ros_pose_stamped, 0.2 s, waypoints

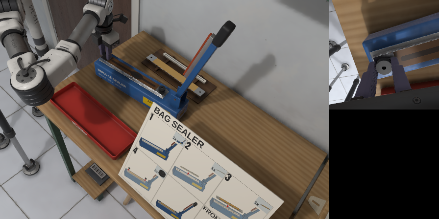R 495 183 913, 0 0 -100, 99 -10 0, 24. Base. Camera 1092 -437 1725, -26 53 -81, 83 55 9
pose: {position: {x: 0.4952, y: 0.1830, z: 0.9127}, orientation: {x: -0.742, y: -0.670, z: 0.001, w: 0.001}}
gripper: {position: 0.0241}
base: {forward: 0.0000, left: 0.0000, turn_left: 0.000}

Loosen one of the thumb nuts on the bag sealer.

pose: {position: {x: 0.4951, y: 0.1830, z: 0.9125}, orientation: {x: -0.733, y: -0.680, z: 0.001, w: 0.001}}
gripper: {position: 0.0341}
base: {forward: 0.0001, left: -0.0001, turn_left: 0.000}
